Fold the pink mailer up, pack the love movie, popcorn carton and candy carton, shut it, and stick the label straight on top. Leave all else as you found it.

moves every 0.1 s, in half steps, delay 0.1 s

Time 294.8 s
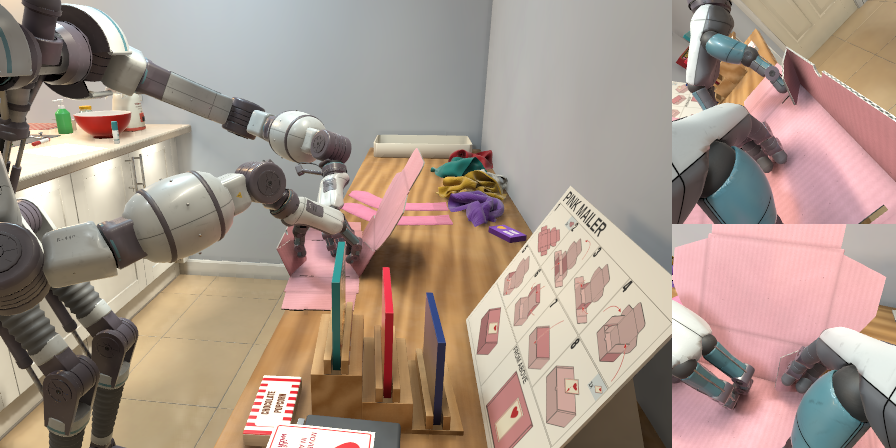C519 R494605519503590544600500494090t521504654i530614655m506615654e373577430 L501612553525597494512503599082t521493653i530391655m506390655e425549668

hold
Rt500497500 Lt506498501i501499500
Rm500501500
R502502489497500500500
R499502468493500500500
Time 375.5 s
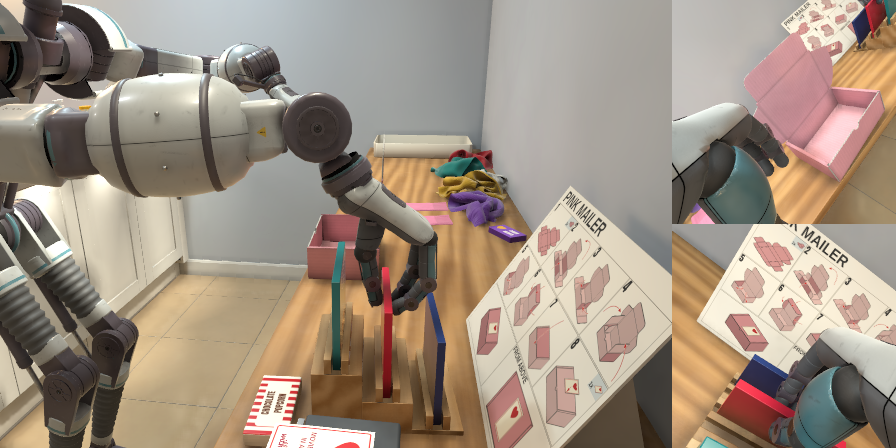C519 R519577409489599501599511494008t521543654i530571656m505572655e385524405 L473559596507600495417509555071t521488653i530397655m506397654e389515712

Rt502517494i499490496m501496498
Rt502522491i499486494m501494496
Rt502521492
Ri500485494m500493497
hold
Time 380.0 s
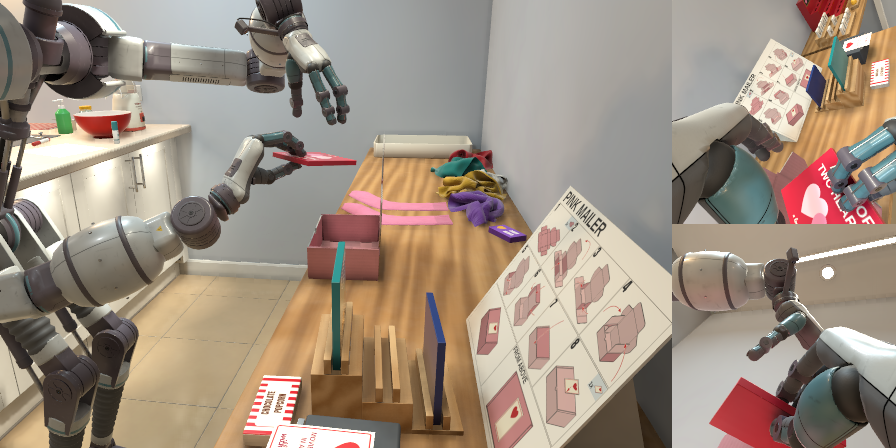C519 R478552518580511559509401506005t522546653i531571655m506572654e332603445 L489529525511599508441500580119t521514652i530370653m505370654e447512648

L497500500
R500500500
hold
hold
Rt503520493m500491496
hold
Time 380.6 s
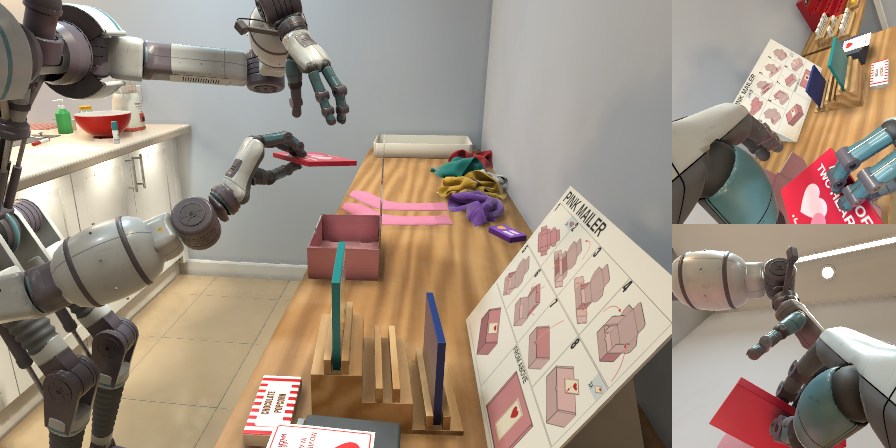C519 R478552518580511559509401506005t522546653i531571655m506572654e332603445 L489529525511599508441500580119t521514652i530370653m505370654e447512648

hold
hold
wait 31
Rt503519494i498484494
hold
hold
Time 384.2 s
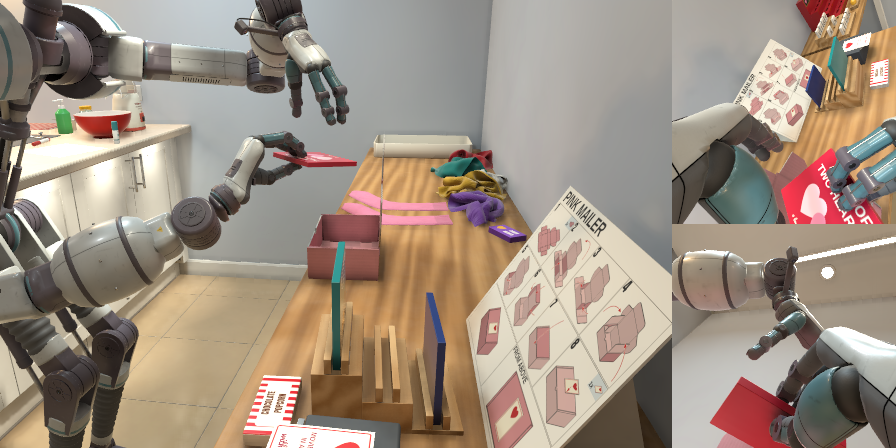C519 R478552518580511559509401506005t522546653i530571655m506571654e332603445 L489529524511599508441500580119t521514652i530370653m505370654e447512648

hold
hold
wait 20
Rt502519494m500493497
hold
hold
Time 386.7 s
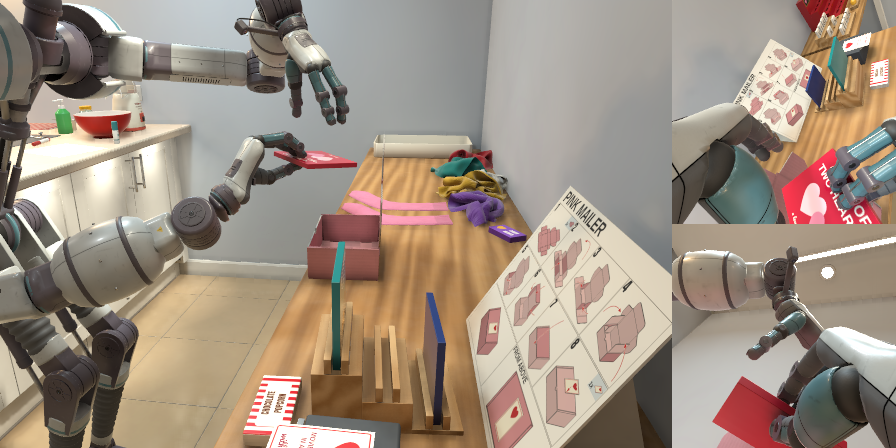C519 R478552518580511559509401506005t522546653i529571655m505571654e332603445 L489529524511599508441500580119t521514652i530370653m505370654e447512648

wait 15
Rt501519493
hold
hold
hold
hold
hold
hold
Lt500502500i500498499
Lt500510496i500489495m500493497
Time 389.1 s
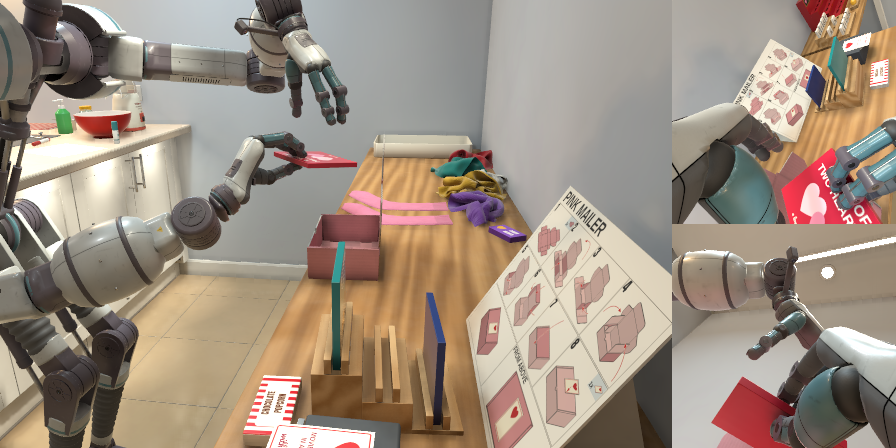C519 R478552518580511559509401506005t521546653i529571655m505571654e332603445 L489529524511599508441500580119t521514652i530370653m505370654e447512648

Lt499519490i499480488m500485491
Lt502524483i499477482m500475482
Lt503521483i500481483m500476481
Lt501512488i500489488m500486487
Lt498505494
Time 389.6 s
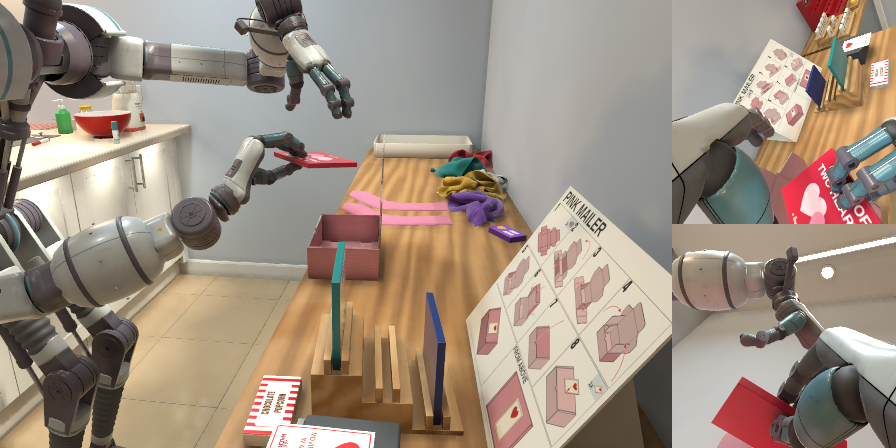C519 R478552518580511559509401506005t521546653i529571655m505571654e332603445 L489529524511599508441500580119t523542633i530343634m505342635e447512648

Lt498501498
Lm500501500
L500520500498500504500t500496503i500503504m500504504
L501550502494500509500t500495504i500505505m500505505
L501574502492502513500t500495504m500505505
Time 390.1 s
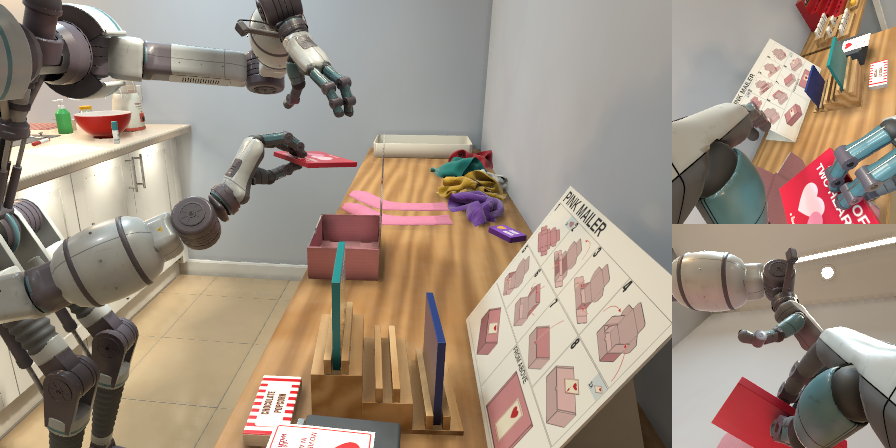C519 R478552517580511559509401506005t521546653i529571655m505571654e332603445 L488533524508599507441500581119t522542632i530343633m505343635e446515649

L504576502491502514500t500496505i500505505m500504504e486546518
L501566502493500510500t500498503i501500500m501500500
L498552501t500495503i500503502m500502501
L495538496498500501500t500499501i500501501m500501501
L495534496t500497501i500502502m500502501
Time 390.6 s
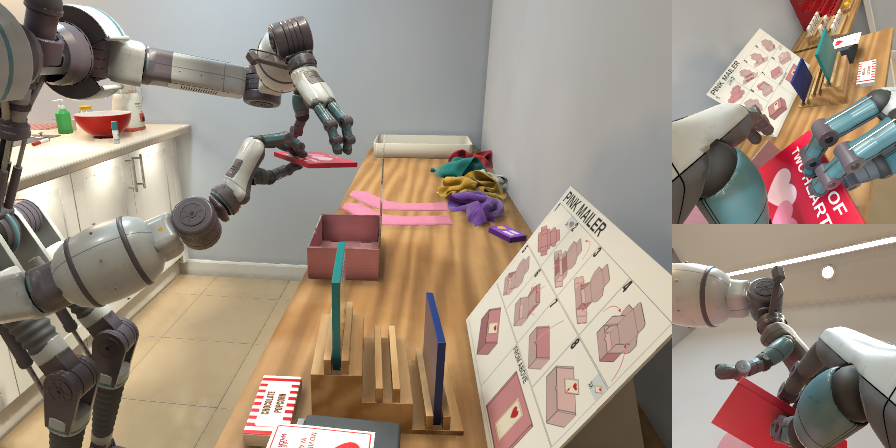C519 R478552518580511559509401506005t521546653i529571655m505571654e333603445 L488549524501600502441499581119t521536638i530348637m506347639e444524651

L496526498t500493504i500505503m500503501
Lt500501500i500500501m500500501
Lt500504499m500499500
Lt500505498i500498499
R500500500
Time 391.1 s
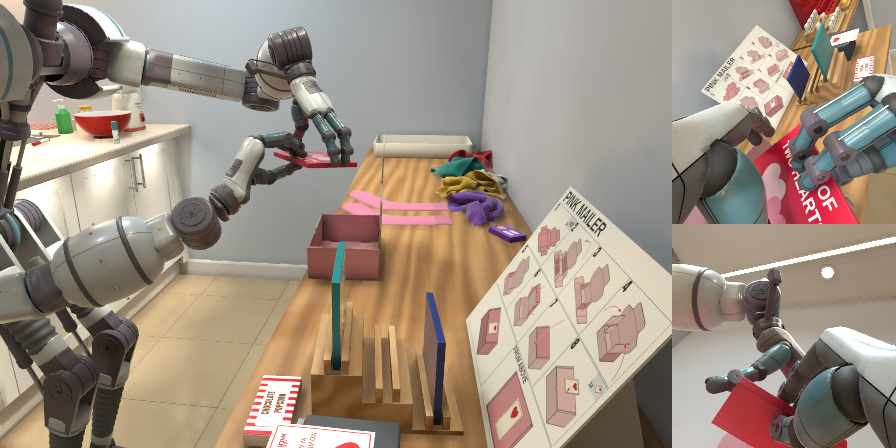C519 R478552518580511559509401506005t521546653i529571655m505571654e333603445 L488552524501600502441499581119t521536638i530348639m506348639e443526652

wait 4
Lt500498502i500502502m500502502
Lt500494503i500505504m500505504
Li500506504m500505504
Li500506504m500505504
Lt500499501i500505504m500505504
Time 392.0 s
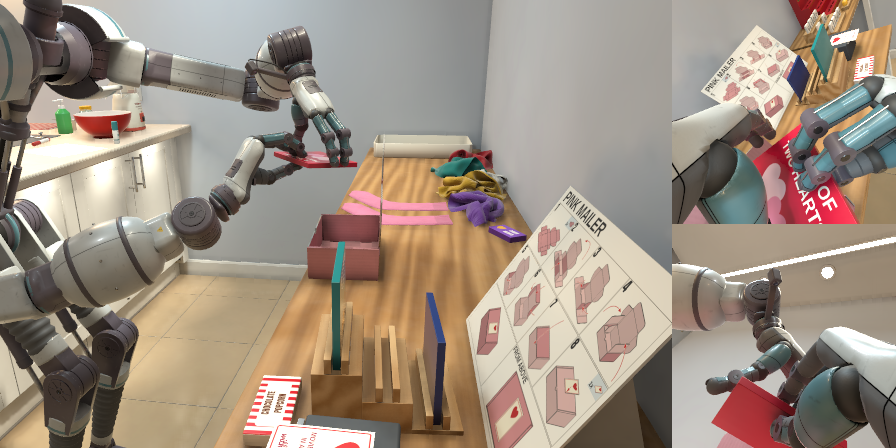C519 R479552518580511559509401506005t521546653i529571655m505571654e333603445 L488552524501600502441499581119t522532641i530354642m506352643e443526652

Lm500505504
Lt500504498i500504503m500505504
Lt500506496i500505503m500505503
Li500505503m500506503
Li500504503m500505503
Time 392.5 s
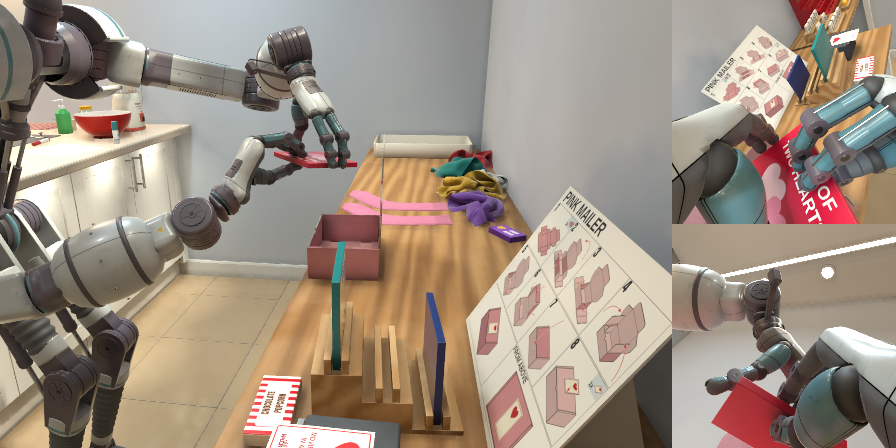C519 R478552518580511559509401506005t521546653i529571655m505571654e333603445 L488552524501600502441499581119t522536639i530361648m506360649e443526652

Li500499500m500505503
L500500503t500498501i500501500m500500499
Rt500518494m501492496 Lt500495504i500504501m500501499
Lt500491505i500507502m500503499
Lt500490505i500508503m500504501
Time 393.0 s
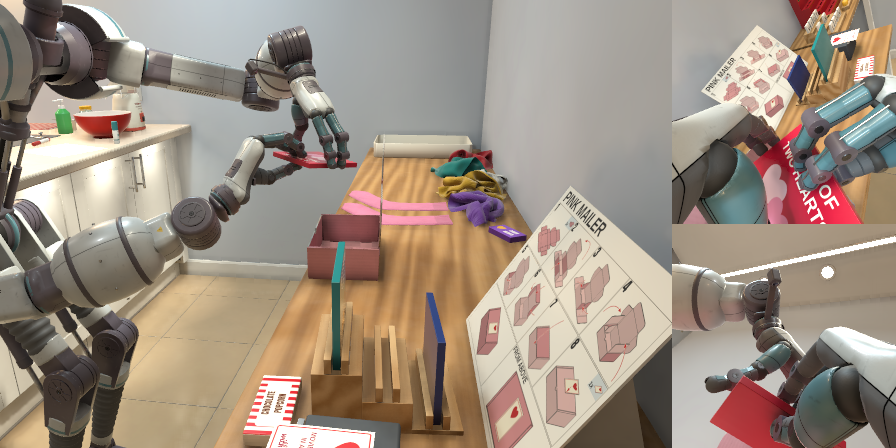C519 R478552518580511559509401506005t521546653i529571655m506571654e333603445 L488552524501600502441499581119t522533641i529363649m506363650e443526652

L499500498t500492503i500510503m500506502
Lt500491503i500511504m500507503
Lt500492503i500511504
L498500501t500492503i500511505m501507503
hold
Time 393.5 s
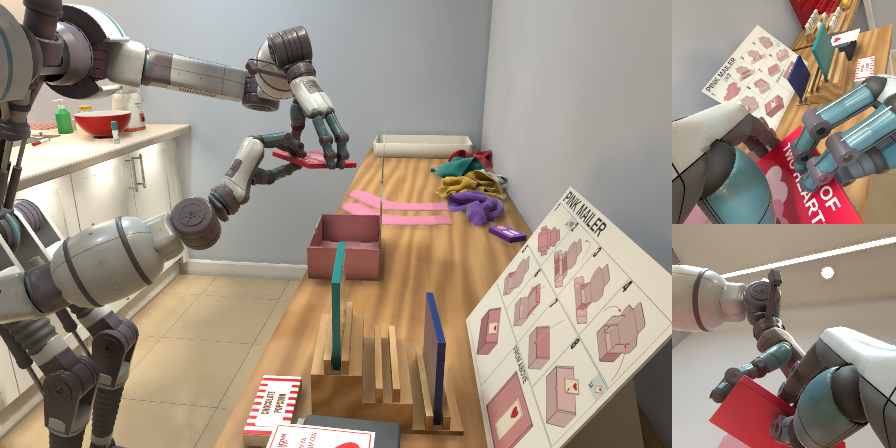C519 R478552518580511559509401506005t521546653i529571655m506571654e332603445 L488552524501600502441499581119t522523646i529365650m505366652e443526652

Li500513504
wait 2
Rt500513496i500489496m500495497
Rt500504499i500497499m500498499
Rt500499500i500501500m500501500
hold
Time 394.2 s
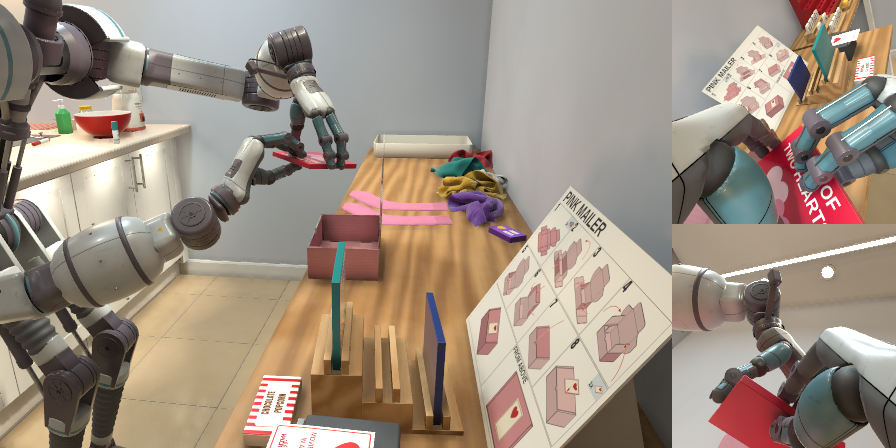C519 R478552518580511559509401506007t521544653i529572655m506571654e332603445 L488552524501600502441499581119t522523646i529365651m506366653e443526652

Ri500501500m500501500
Rt500500499m500501500
Rt500497500i500503500m500503500
Rt500493500i500507500m500507500
Rt500489500i500509500m500510500
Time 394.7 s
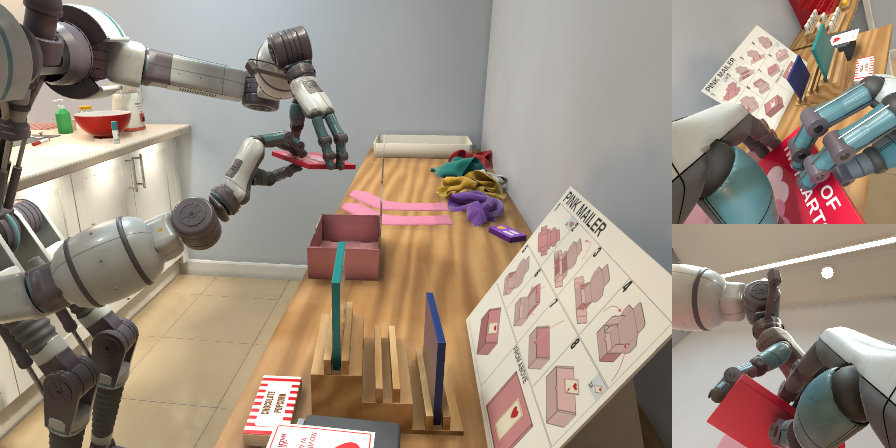C519 R479552518580511559509401506015t521540653i529576655m506575654e333603445 L488552524501600502441499581119t523523646i530366651m506366653e443526652

Rt500489500i501510500m500511500
Rt500490500i501510500m500511500 Lt498493502i500512504m500506501
Rt500490500i500511500m500511500
Ri500508500
hold
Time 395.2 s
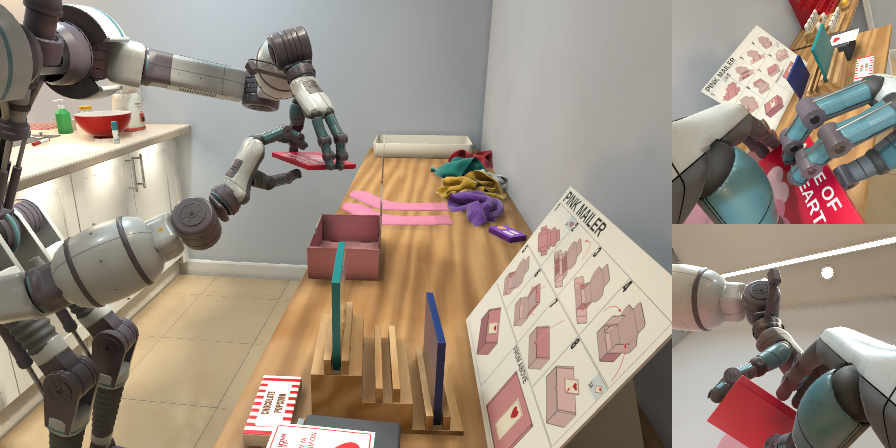C519 R479552518580511559509401506048t521524653i530592655m506593654e333603445 L488552524501600502441499581119t522523646i530366651m506366653e443526652

Rt500498500
hold
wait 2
R495500496
R477496483
R457494467498500501500
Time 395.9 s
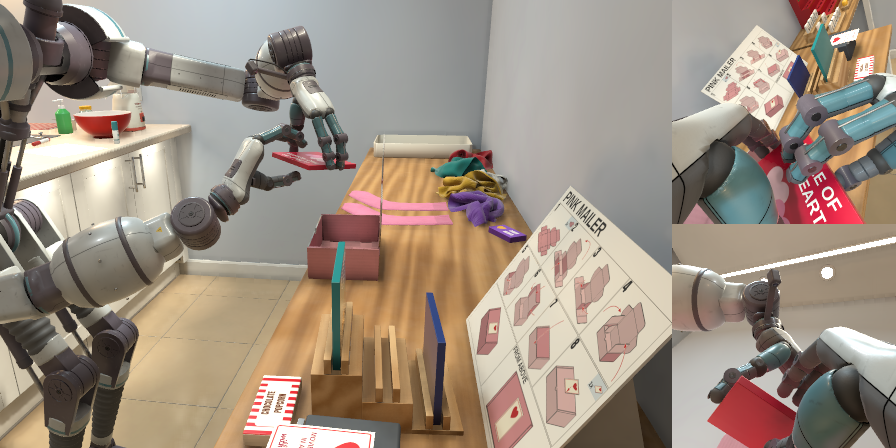C519 R477552516580511559509401506051t521523653i530593655m506594654e331603444 L488552524501600502441499581119t522523646i530366651m506366653e443526652

R449494459498500507500
R452496456494502512500
R466498458489506521500
R478500464485506529500 L502504503500504500500
R485500466484506532500 L512520513500516497500
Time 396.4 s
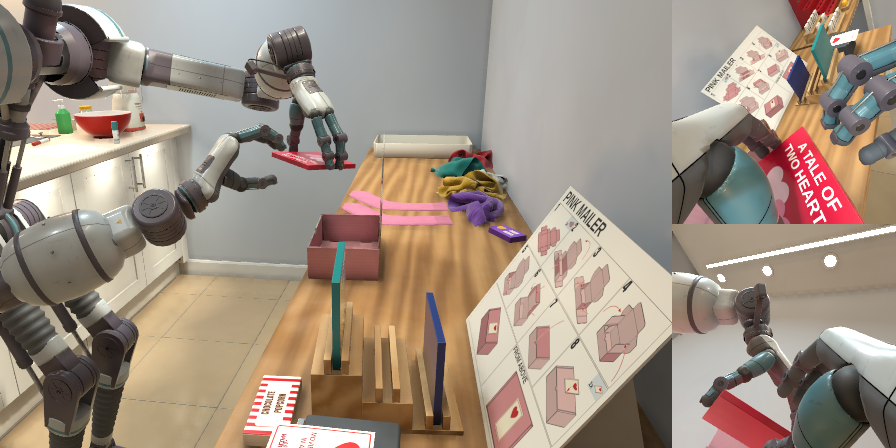C519 R467552506579527555524404513051t521522653i530593655m506594654e320590425 L488552524501600502442499582119t522523646i530366651m506366653e443526652

R487502467485508534500 L523538520501528494500
R489504468484508535500 L528546527501536494500
R489500468483508533500 L529546528501536494500
R487500467483508533500 L528546527501536494500e488512517
R487504467483508533500 L527546525500536493500e490512513
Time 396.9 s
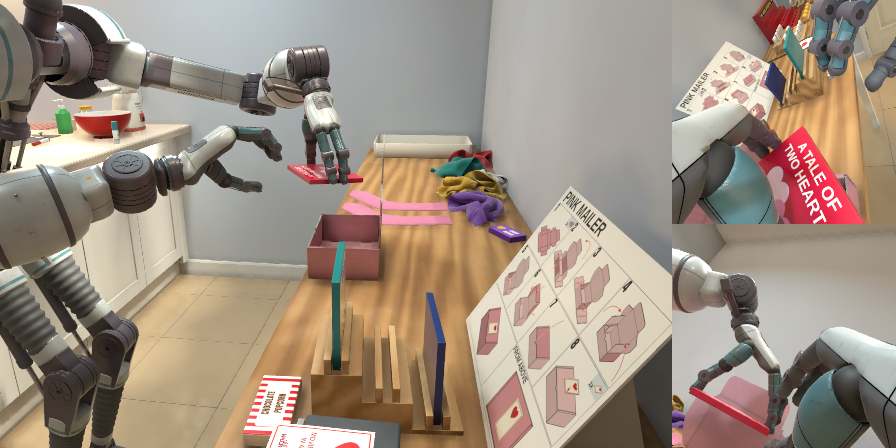C519 R463554497570556544552418523051t521522653i530593655m506594654e322558398 L494563530506600502468501595119t522523646i530366651m506366653e440530656

R489502466483506533500 L526544528500536493500
R487504467483506533500e520372450 L526548528501536494500
R489502466483508533500e515400466 L528546527501536494500
R487504467484508535500e514424479 L528546524501536494500
R489504466484508535500e515440484 L529558521501528494500
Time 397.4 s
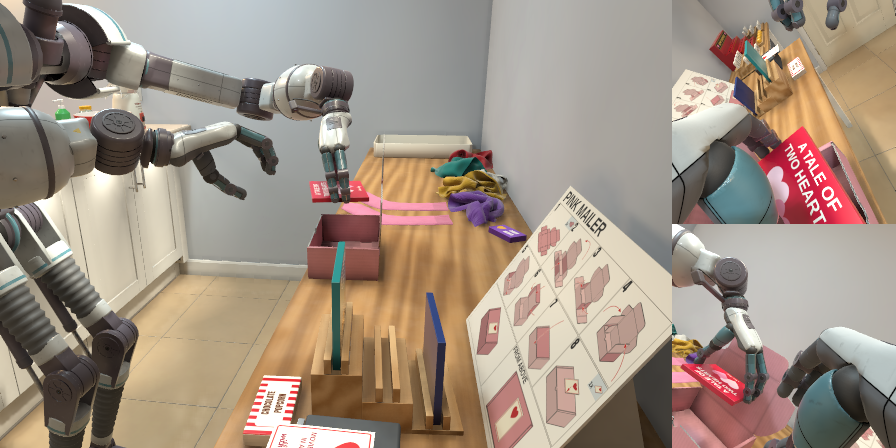C519 R460556487553580529575440529051t521522653i530593655m506594654e327528386 L501575537512599499500501600119t522523646i530366651m506366653e438534657

R490502470486506531500e516458491 L528558514502520496500t500492502i500513504m499505500
R494502482490502520500e511476494 L518540507502510499500
Re506490498
hold
hold
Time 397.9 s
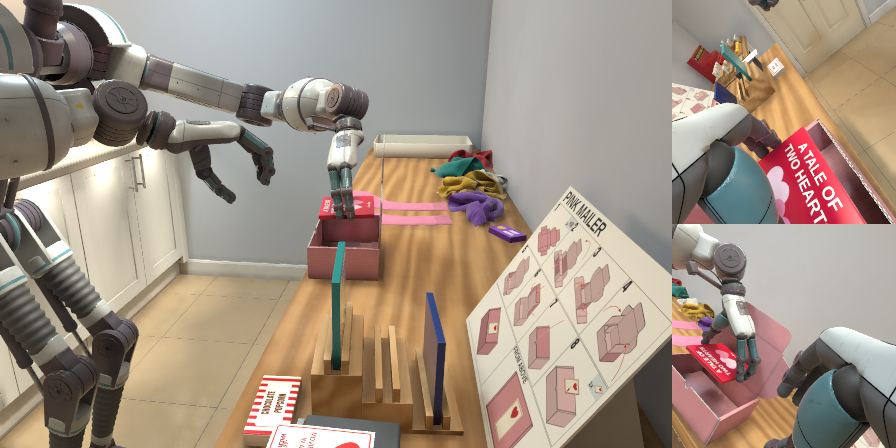C519 R458557483541589522583454531051t521522653i530593655m506594654e329522385 L506583539513599498510501600119t523523646i530366651m506366653e438538655

hold
L500500500
hold
hold
R498498501
hold
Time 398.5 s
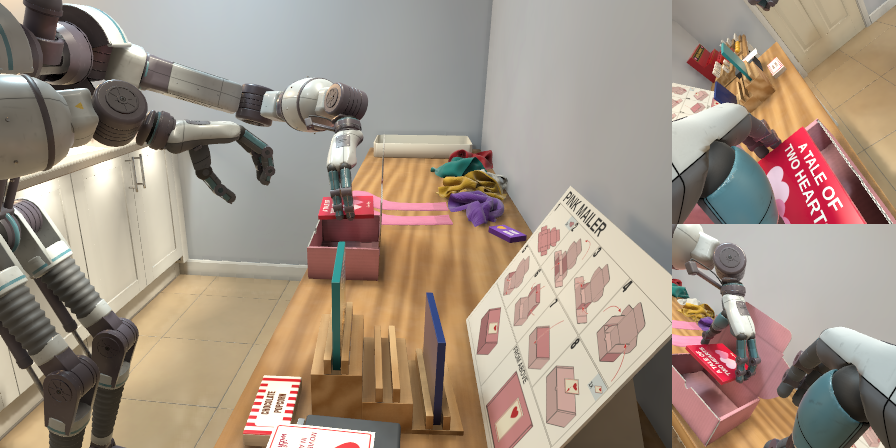C519 R458557483541589522583454531051t521522653i530593655m506594654e329522385 L505583539514599498509501600119t523523646i530366651m506366653e438537655

hold
R500500497498502501500 L500504500t498493502m500505501
R498502487494504512500 L502528496500504503500
R495504476487506525500 L504554492498508507500
R493506468484508532500 L504568492
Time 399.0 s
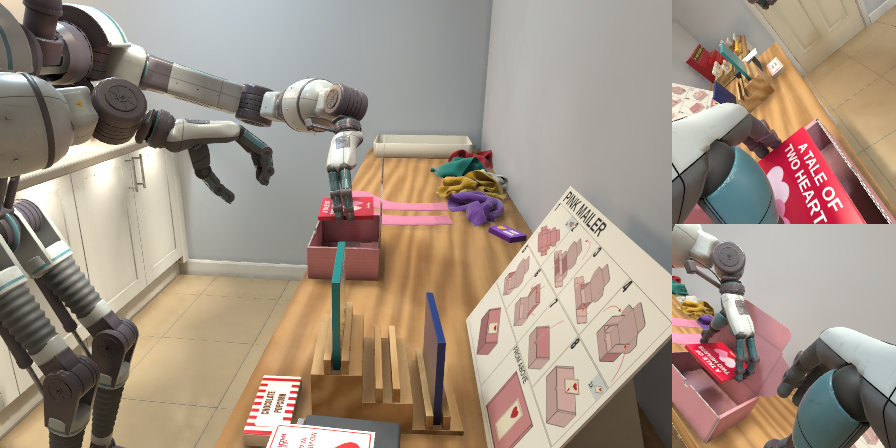C519 R457557481536591519586459531051t521522653i530593655m506594654e331521385 L505586538512599498511501599119t522523646i530366651m506366653e438540653

R493508468484508535500 L502568496501504504500
R490506467484508535500 L499566498501502502500e494522489
R490504470484506532500 L500564500
R494502482489504521500 L500564500
L497562500
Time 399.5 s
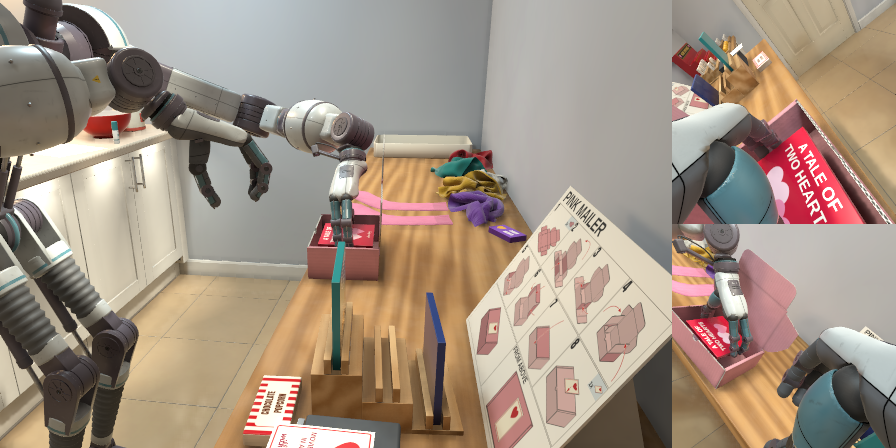C519 R454559472510599504595490528051t521522653i530593655m506594654e339521386 L506604537509600497514502599119t522523646i530366651m506366653e436547649

L499548498
L500532500
L500516500
hold
R500500500
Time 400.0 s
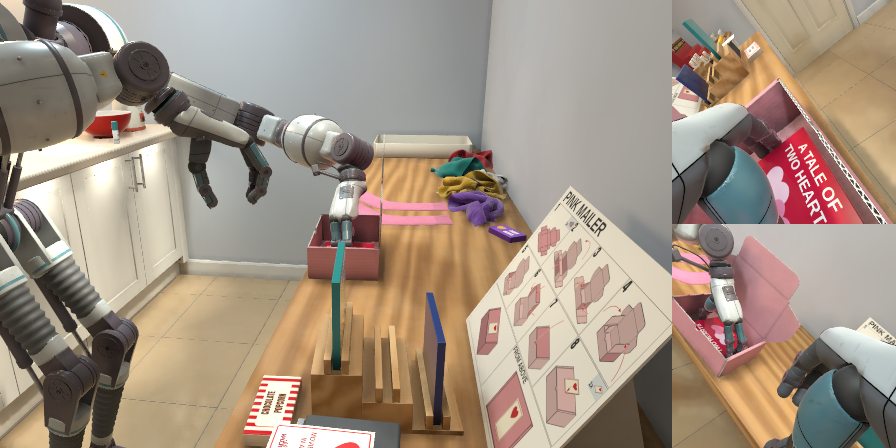C519 R453559472508600503596492528051t521522653i530593655m506594654e340522386 L506613537510599497514502599119t522523646i530366651m506366653e434551648

hold
R501502494500498500500t500499500i500501500m500501500 Lt498493503i499510503m500504501
R510510467499484498500t500495500i500505500m500505500 Lt499498501i500503501m500501500
R521516439496472498500t500492500i500508500m500508500 Lt500500499i500499500m500499500
R525520421496464498500t500490500i500510500m500510500 Lt501501499m500499499
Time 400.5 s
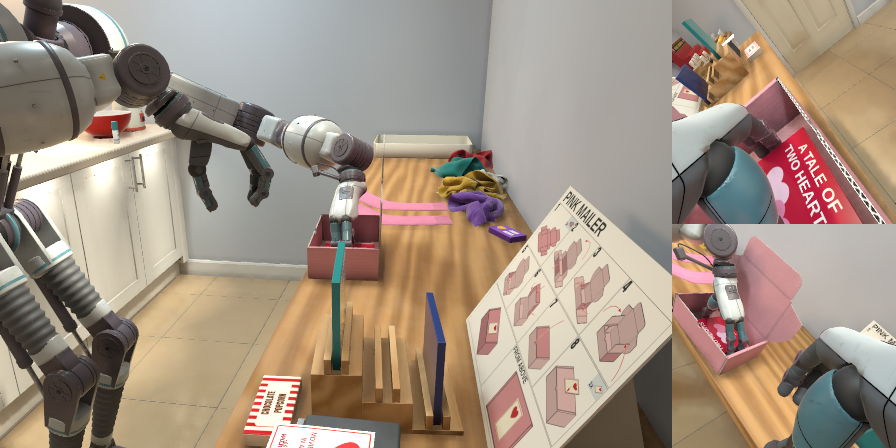C519 R456560466508600502592492538060t521518653i530598655m505599654e337520385 L506613537510599497514502599119t522524646i530364651m506365653e434551648

R526520418496464498500t500489500i500511500m500510500 L500496500t500501499i500500499m500499499
R527522419496464498500t500489500i500511500m500511500 L500476500t499501499i500499499m500499499
R528520421496464498500t500489500i500511500m500511500 L501450502t501503498i500497497m500497498e508474511
R526520422496462498500t500489500i500510500m500511500 L501420502t501508494i500492494m500492494e514460515
R525520421494462499500t500489500i500510499m500510500 L498400501t500512492i500489492m500489492e515456516
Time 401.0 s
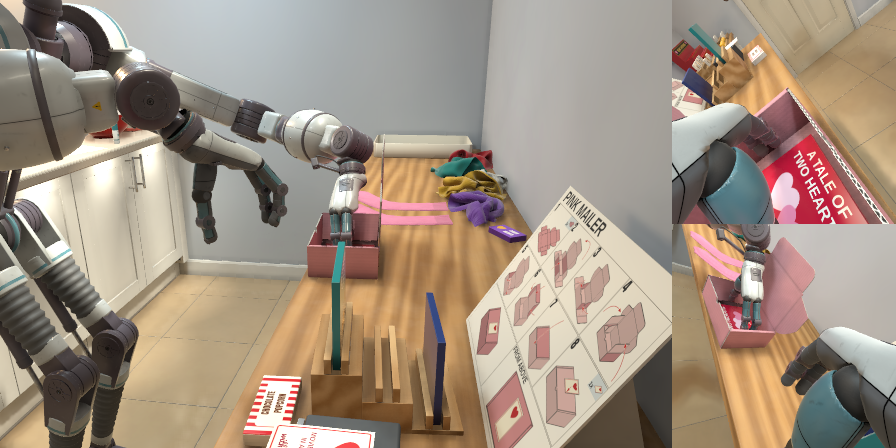C519 R463566446509600501575492566095t521501653i530616655m505616654e335519385 L506604538510599497513502599119t523527644i530361648m506361649e436547650

R525522421494464499500t501490500i500506500m500510500 L496392505498496501500t498508495m500491494e512456519
R528522421494464499500t501490499i500506500m500510500 L494396515498492501500t499503498e506456531
R527522419493464498500t500493498i500504500m500508500 L482414536498480501500m500498499
R526522422493462498500t500496499i500506499e547520512 L469438556498470504500t500497502
R526520422493462498500e554516515 L463456571495464504500t500497501
